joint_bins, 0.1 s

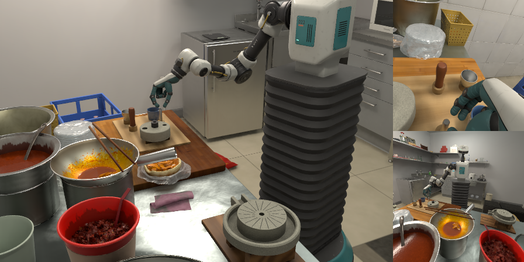R joints 3 33 112 10 -75 70, 480 -401 129, 29 24 -93, 63 -78 0, 17, tips 16 32 123, 23 63 125, 6 64 124, -10 40 65, -21 39 59. Torso joints 389. Base. Camera 1381 899 719, -59 -70 -41, -76 65 -1

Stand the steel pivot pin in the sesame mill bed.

129 124 124 125 130 126 47 128 128 128 128 128 128 128 128 128 128 128 128 128 128 128 128 128 128 128
